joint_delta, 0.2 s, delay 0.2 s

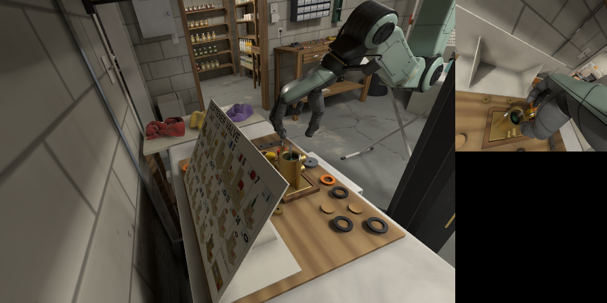R joints -43 -1 126 -26 -94 35, 452 245 198, 3 0 -100, 100 -2 3, 46, tips 20 24 149, 31 89 150, 8 89 150, -14 48 79. Torso joints 806. Base. Camera 499 752 476, 24 -80 -55, -97 -20 -13

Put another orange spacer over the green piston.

R411454500412444678503t500498500i500502500m500501499r500500500 B500500500
